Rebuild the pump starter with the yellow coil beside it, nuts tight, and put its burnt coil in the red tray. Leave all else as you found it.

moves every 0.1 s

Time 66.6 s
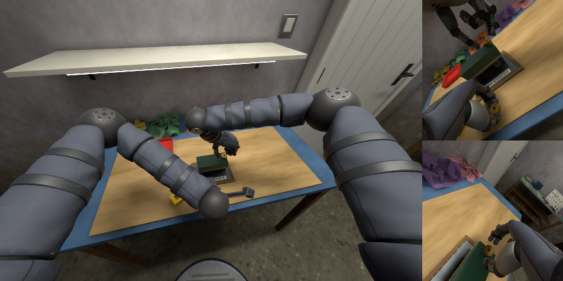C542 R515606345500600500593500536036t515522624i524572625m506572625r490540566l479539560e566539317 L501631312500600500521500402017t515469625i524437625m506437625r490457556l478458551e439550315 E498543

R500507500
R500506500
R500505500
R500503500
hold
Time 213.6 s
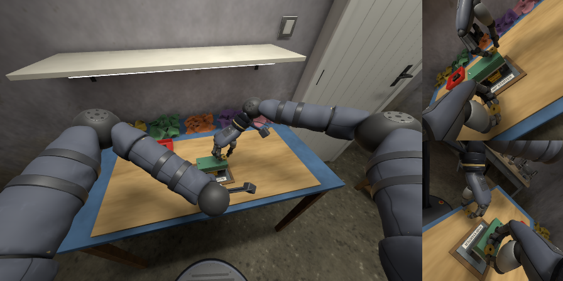C542 R515610345500600501407501464017t513530624i524562625m506561625r490540560l479540554e596549309 L501626312500600500521499402017t515470624i524439625m506439626r490457556l478458551e436551315 E498543

R500499499500548501500r500501497l500501498
R500500499500541501500l500501498e513469487
R500500499500537500500
R499499499500532500500r499501499l500501499
R499499499500527501500e488462496
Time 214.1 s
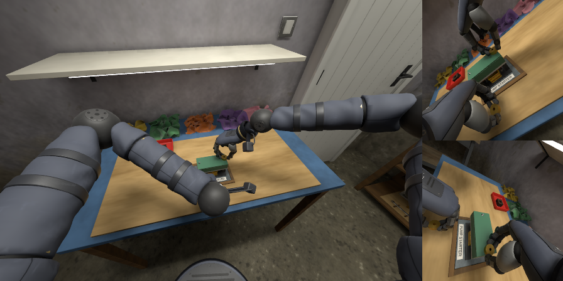C542 R515610345500600500409500542017t514530624i524562625m506561625r490541557l478541551e602532302 L501626312500600500521500402017t515470624i524439625m506439626r490457556l478458551e436550315 E498543

R500500499500524501500e488469497
R499500498500524500500t505519494r500501499e494487499
R499500498500527499500e502508502
R499500499500534500500 L500499500
R499500499500539500500
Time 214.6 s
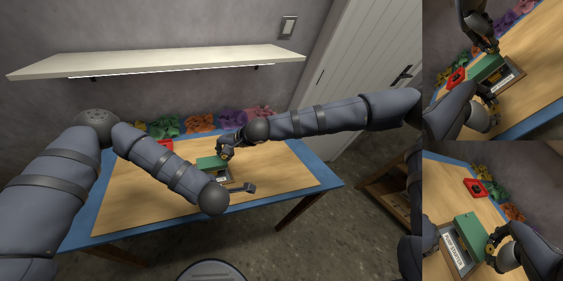C542 R515610345500600500444500583017t514530624i524563625m506562625r490542556l478542551e600528302 L501626312500600500521500402017t515470624i524439625m506439626r490457556l478458551e436551315 E498543

R499499499500545500500
R499500500500552500500e466504519
R498500500500556500500
R499499500500557500500e451501520
R499499500500556499500
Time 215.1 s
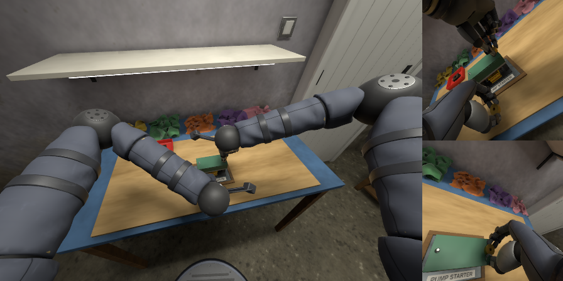C542 R515611345498600500536500593017t512530624i524562625m507562625r490542556l478542551e583531312 L501626312500600500521500402017t515470624i524439625m506439626r490457556l478458551e436551315 E498543

R499499500499557499500t508519494r500501500e453507514
R499499500499557499500
R500499500499557499500
R500499499499542499500t512519494m499490496
R500500499499520499500
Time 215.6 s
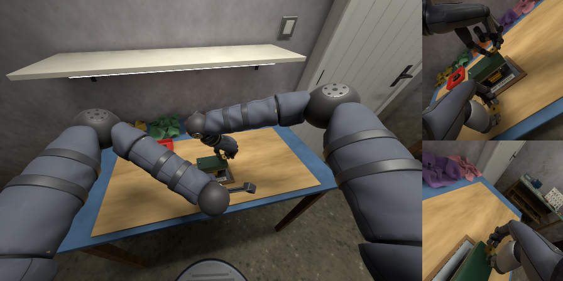C542 R515610345500600501595500531017t511530624i524561625m507563625r490543556l478542551e564537317 L501626312500600500521500402017t515470624i524439625m506439626r490457556l478458551e436550315 E498543

R500500499
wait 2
R499500500500501500500t512520494i498491497
Rt509514496i498493498m499493497
Rt502504499i499498499m500498499
R500500500500500500500t500499500i500501500m500501500
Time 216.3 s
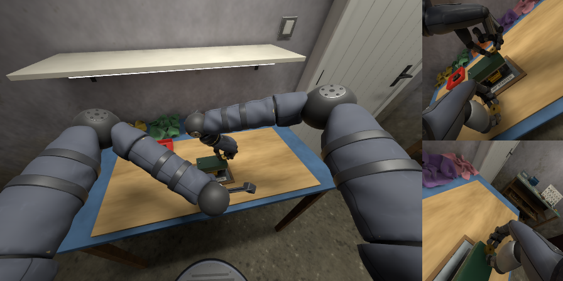C542 R515610345500600500596500529018t511530624i524563625m506562625r490543556l478542551e563538318 L501626312500600500521500402017t515470624i524439625m506439626r490457556l478458551e436550315 E498543

Rt500498500i500502500m500502500
R500498500t501497500i500503500m500503500
R500492500t501496500i500504500m500505500e500491498
R501484500t502488500i500512500m500513500r500500503l500500503
R504472499500497500500t503481500i500519500m500520500r500497506l500499503
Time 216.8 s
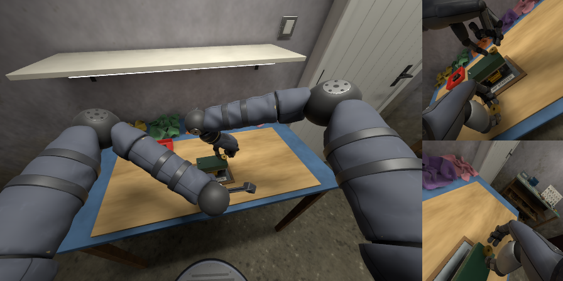C542 R515608345500600500596500530027t511526624i524567625m506568625r490543556l478542551e563535317 L501626312500600500521499402017t515470624i524439625m506439626r490457556l478458551e436550315 E498543

R510465499500491500500t503481500i500519500m500519500r500499504l501498506e515469490
R523471498500481500500r500497504l500499503e530465485
R534481497500471500500t501494500r500498503l500500503e549474481 L500499500
R545491497500463500500i500502500r500499503l500500502e568489476 L500494502501497500500
R552497497499457500500e582503467 L498486506500493500500
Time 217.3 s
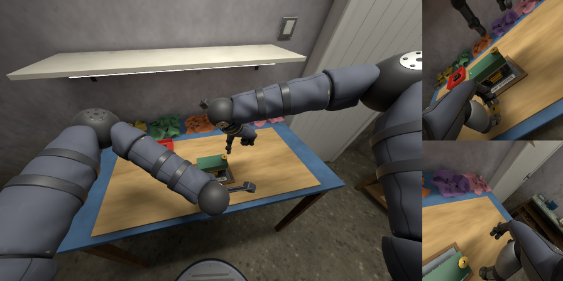C542 R529594344500600501575500566070t515504624i524589625m506589625r490539564l478540558e585522308 L501625312500600500523500403017t515470624i524439625m506439626r490457556l478458551e436550315 E498543

R554499496500455500500r500501502 L496475512500487501500
R551500495500456500500l501500501 L493465518500481501500e498482498
R545499495500460500500 L491457521500477500500e497474497
R538499496500467500500l500499501 L489457524500473500500e503460494
R526499498501477499500 L487466529500467500500e508459493
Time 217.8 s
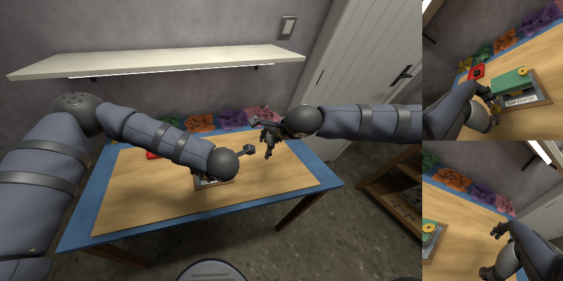C542 R554594342499600500509500600070t515504624i524589625m506589625r490540566l479540559e623531280 L496606322500600500556500417017t515470624i524439625m506439626r490457556l478458551e434537314 E498543

R516500499501486499500 L486478534500463500500t502479493i497511496m500511495e512470494
R507500500500494500500 L485489535500462500500e512484497
Rl501500500 L486499532500466501500e514490498
L490510522500476501500e514497500
R500500500 L495516512500486500500e509505502
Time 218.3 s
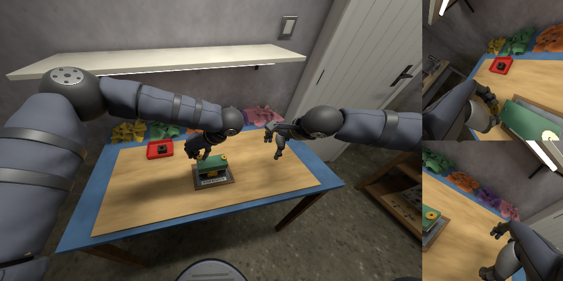C542 R559594342499600501496499600070t515504624i524589625m506589625r490540566l479539560e628534274 L490602338500600500594500465017t515471624i523439625m506439626r490457556l478458551e441528312 E498543

L498518505e505509503
L499516501501499500500
L499509500
L500503500500500500500
hold
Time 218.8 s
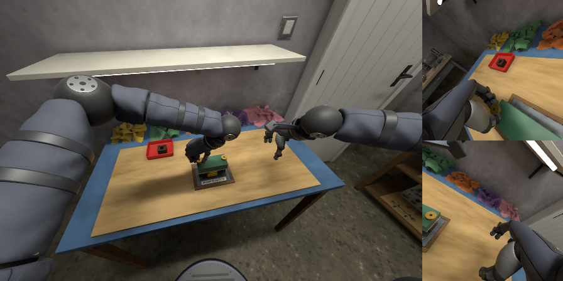C542 R559594342499600501497499600070t515504624i524589625m506589625r490540566l479539560e628535274 L489608340500600500596500470017t515471624i523439625m506439626r490457556l478458551e443532313 E498543

L500499499
hold
hold
L499501500
L499502501
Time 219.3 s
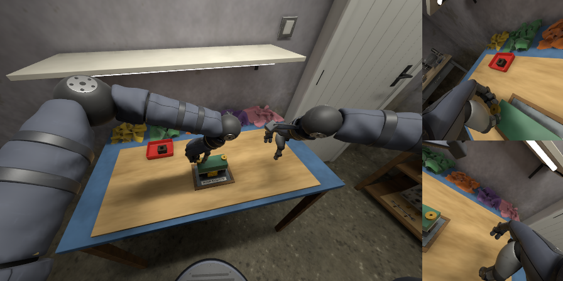C542 R559594342499600501497499600070t515504624i524589625m506589625r490540566l479539560e628535274 L489608340500600500596500471017t515471624i523439625m506439626r490457556l478458551e442532313 E498543

L500503501
L500504500
L500503500500506500500
L500501500500516500500
L500500500500528500500
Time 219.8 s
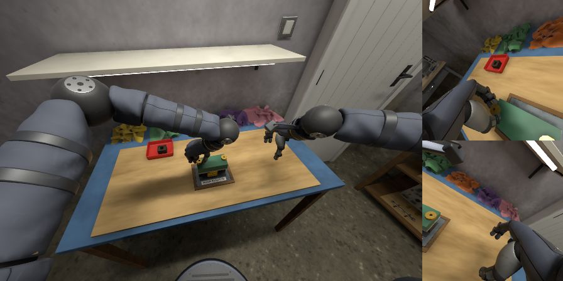C542 R558594342499600501497499600070t515504624i524589625m506589625r490540566l479539560e628535274 L489610340500600500590500455017t516471624i523439625m506439625r490457556l478458551e441532313 E498543

L500500500500538500500e479488495
L500500500500546499500
L500500500500552499500e463488490
L500500500500554500500
L500500500500554500500e455494485
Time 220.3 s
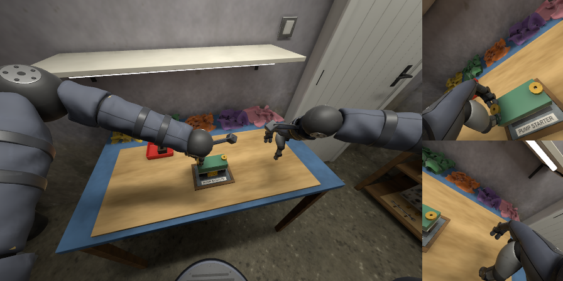C542 R559594342499600501497499600070t515504624i524589625m506589625r490540566l479539560e628535274 L490610340500600500519500402017t516471624i523439625m506439625r490457556l478458551e425526309 E498543

L500500500500554500500
L500500500500554500500e457500482
L500500500500549499500
L500500499500540499500e480495488
L500500499500533499500t500479493e495486491
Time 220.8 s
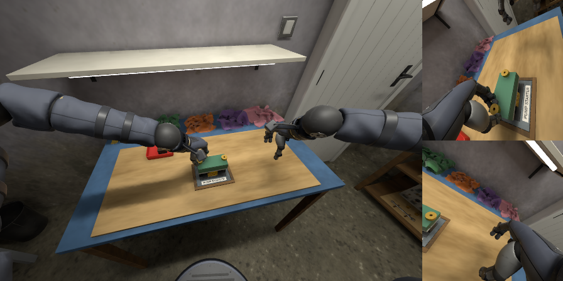C542 R559594342499600501497499600070t515504624i524589625m506589625r490540566l479539560e628535274 L490610340500600500437500423017t516470624i523438625m506439625r490457556l478458551e406525301 E498543

L500500499499530500500
L500500500499526500500
L500500501500523499500e492511501
L500500500500522499500e480533503
L500500500500523500500e478544503
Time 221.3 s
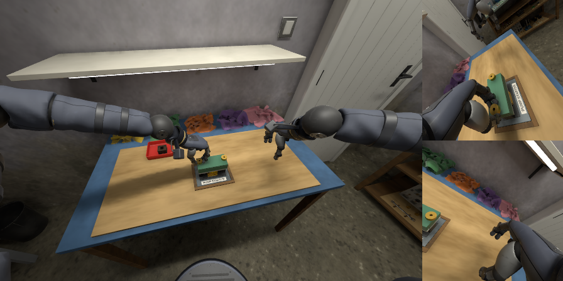C542 R559594342499600501497499600070t515504624i524589625m506589625r490540566l479539560e628535274 L490610340500600500409500459017t515471624i523439625m506439625r490457556l478458551e403527300 E498543

L500500500500526500500e484549504
L500500500500532500500e490554505
L500500500501538500500
L499500500501544500500
L500500500500550500500
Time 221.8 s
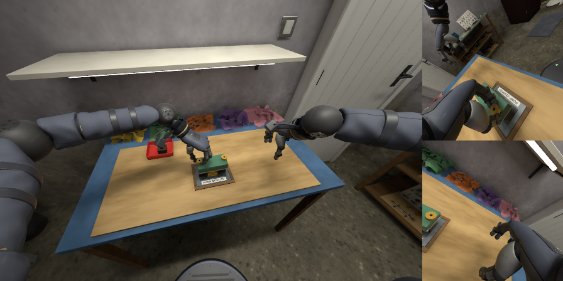C542 R559594342499600501497499600070t515504624i524589625m506589625r490540566l479539560e628534274 L490610340500600500403500526017t515470624i523439625m506439625r490457556l478458551e402550304 E498543

L500500500500554500500e538515520
L499500500500556500500
L500500500500556500500e551503519
L500500500501555500500
L500499500501540501500t499479493i499511497
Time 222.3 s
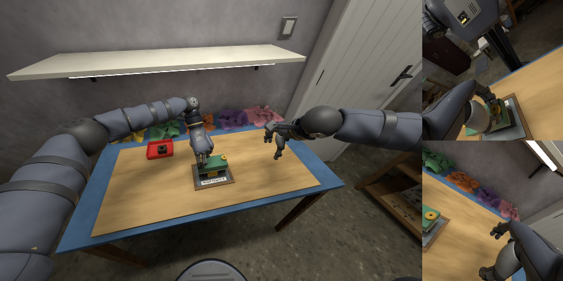C542 R559594342499600501497499600070t515504624i524589625m506589625r490540566l479539560e628535274 L490610340501600500469501595017t516471624i523439625m506439625r490457556l478458551e425555313 E498543

L500499500500519501500
hold
hold
Lt500480493m500510495
L500500500501499501500t500490497i499505498m500505498
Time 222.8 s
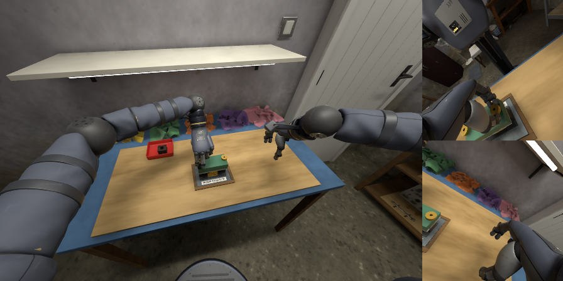C542 R559594342499600500497499600070t515504624i524589625m506589625r490540566l479539560e628535274 L490610340500600499478501597017t515471624i524439625m506439625r490457556l478458551e430555314 E498543

L500500500501496501500t501500500i500499500m499500500e496495499
L499500500501480500500t500501500i500498500m500499500
L499500501500462500500t500502500i500497500m500497500
L499500500500449500500t500503500i500497500m500496500e454499486
L499500500500443500500t500504500i500494500m500494500r500502502l500501501
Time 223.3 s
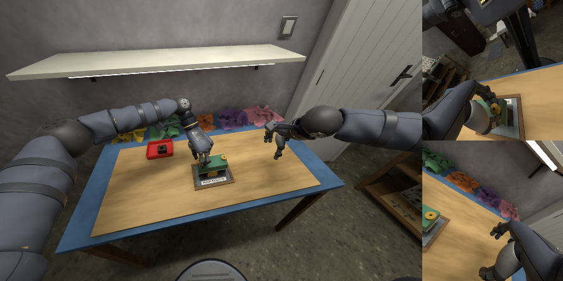C542 R559594342499600500497500600070t515504624i524589625m506589625r490540566l479539560e628535274 L490610340499600500426499568025t515474624i524435625m506434626r490457556l478458551e417555311 E498543

Re500500500 L499499500500441500500t500502500r500501504l500501503e451489478
L500499499500443499500i500497500r500503505l501503504
L500499499501451499500r500501506l501501505e470475481
L500499499501460499500e484469487
L500499500500464499500r500499503l500500503
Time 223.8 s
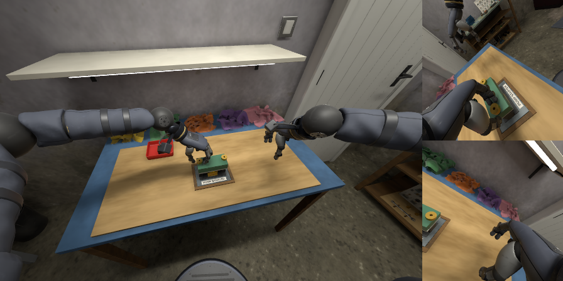C542 R559594342499600501497499600070t515504624i524589625m506589625r490540566l479539560e628534274 L489610340499600500400499490030t515476624i524431626m506431626r490460563l479461557e399544301 E498543

L500500500500467500500r500500502
L500500500500470500500r500500502l500500502e509460496
L501500499500472500500
L500499499500472500500r500500501
L500500500500471500500
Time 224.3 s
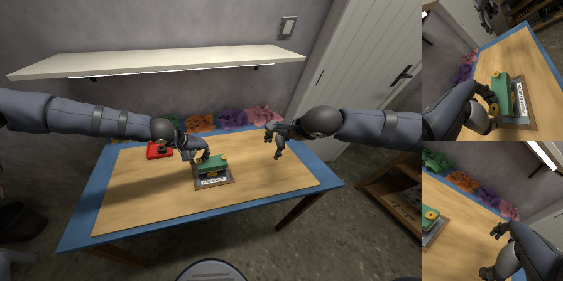C542 R558594342499600500497499600070t515504624i524589625m506589625r490540566l479539560e628534274 L489610340499600500421499439030t515476624i524431626m506431626r490459566l478461559e402527299 E498543

L500500501500467500500
L500500501500461499500
L500499501500456499500e521505513
L501499500500450500500
L501500500500443501500e547500521
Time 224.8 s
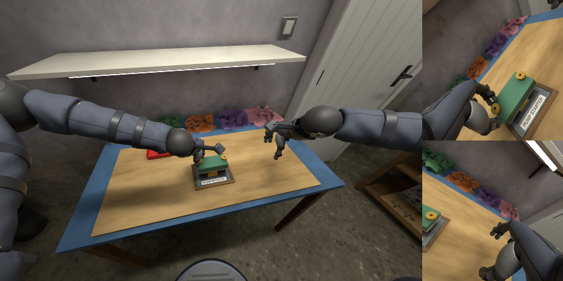C542 R559594342499600501497499600070t515504624i524589625m506589625r490540566l479539560e628534274 L489610340500600500484500401030t515476624i524431626m506431626r490460566l478461559e411530305 E498543

L501501500500440501500e553501520
L501500500500439501500
L500500499499439500500e548509513
L500500499499445500500
L500500499499467501500
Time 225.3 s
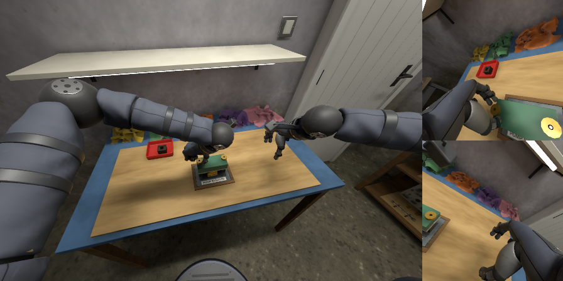C542 R558594342499600501497499600070t515504624i524589625m506589625r490540566l479539560e628534274 L489610340501600500584500445030t515476624i524431626m506431626r490460566l478461559e435533313 E498543

hold
hold
L500500499500500500500t500499500i500502500m500502500
Lt500495500i500506500m500506500
L500500500
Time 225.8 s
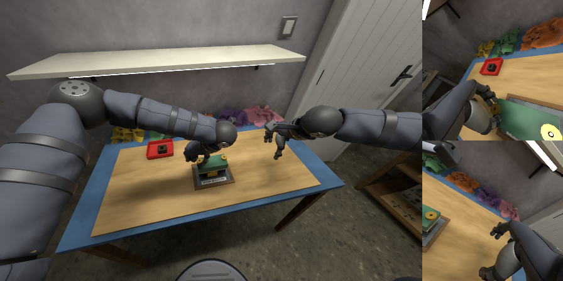C542 R559594342499600501497499600070t515504624i524589625m506589625r490540566l479539560e628534274 L490610340500600500586500448026t515474624i524433626m506433626r490460566l478461559e438534313 E498543

L500500500500501500500t500495500i500506500m500506499
Lt500496500i500506500m500506499
L499500500500501500500t500499500i499502500m500501500
L500500500500505500500t501491497i499504498m500504498r500500499l501500499
L500500500500523500500t502483495i498507497m500507497r500500497l501500497
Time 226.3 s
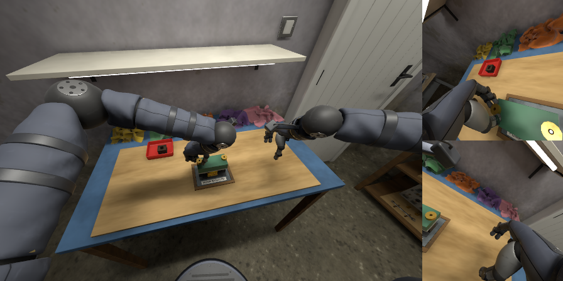C542 R559594342499600500497499600070t515504624i524589625m506589625r490540566l479539560e628534274 L489610340500600500581500441018t515471624i524437626m506438625r490460565l479461559e437534313 E498543

L500500500500543500500t502478492i498511496m500510495e471489493
L499500500500554499500t502479493r500500497l501500497
L499500500500558499500i498511496r500500497e453490485
L500500500500559500500l500500498
L500500500500558500500t501479493r500500497l500500498e450498480
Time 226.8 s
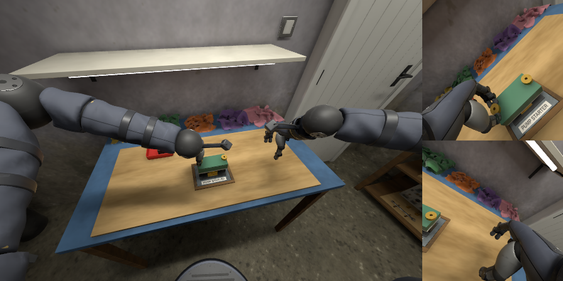C542 R559594342499600501497499600070t515504624i524589625m506589625r490540566l479539560e628534274 L490610340499600500492500400017t516470624i524438625m506438625r490460561l479461555e416529307 E498543

L500499499500555499500
L500500499500551499500t500479493r500499497l500499498e472494483
L500500499500543499500e487486487
L500499499500533500500
L500499500500527500500t501481493m499511496r499499499l500499499
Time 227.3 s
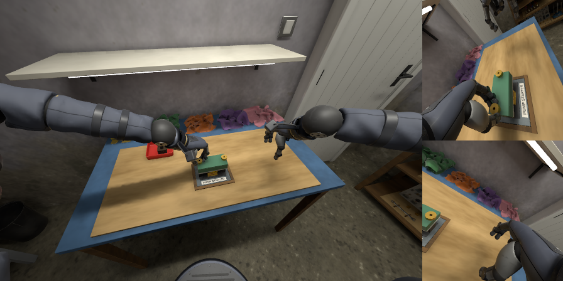C542 R559594342499600500497500600070t515504624i524589625m506589625r490540566l479539560e628534274 L489610339499600500426500433017t515469624i524437625m506437625r490459557l479460552e404525299 E498543

L500500501499525499500e493509500
L500499501500525499500e485530502
L500499500500528500500t501480493m500510496r500499499l500499499e482548503
L499500500500531500500e487550503
L499500500500533500500
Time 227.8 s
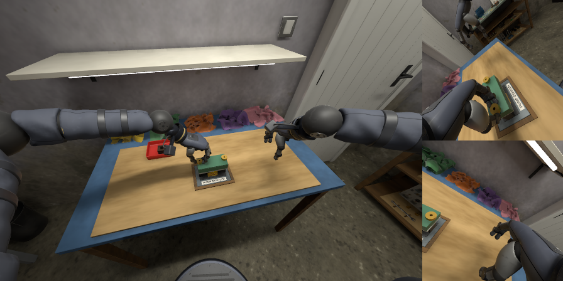C542 R559594342499600500497500600070t515504624i524589625m506589625r490540566l479539560e628534274 L490610340500600500403500477017t515470624i524438625m506438625r490458556l478458551e398541300 E498543

L500499500500536500500
L500500500500544500500
L499500500500552500500e532520520
L500500500501557500500
L500500500501559500500e549504521
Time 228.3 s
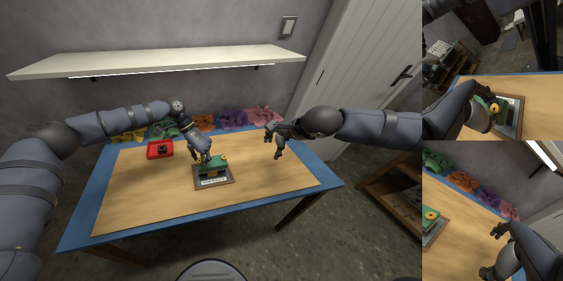C542 R559594342499600501497499600070t515504624i524589625m506589625r490540566l479539560e628534274 L489610340500600500425500567017t515470624i524438625m506438625r490458556l478458551e411554308 E498543

L500500500500559500500
L500499499500554501500
L500499499500532501500
L500499499500511501500
L499499499t499479493i499511497
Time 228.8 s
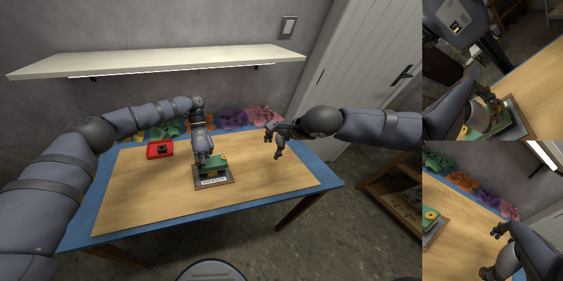C542 R559594342499600500497500600070t515504624i524589625m506589625r490540566l479539560e628534274 L490610340501600499478501597017t515470624i524438625m506439625r490458556l478458551e429555314 E498543

hold
Lt500485496i499507498m500507497
Lt501496499i499501499m500502499
L500500500501495500500t501501500i499498500m500499500e495496499
L500500500501478500500t501502500i499497500m500498500
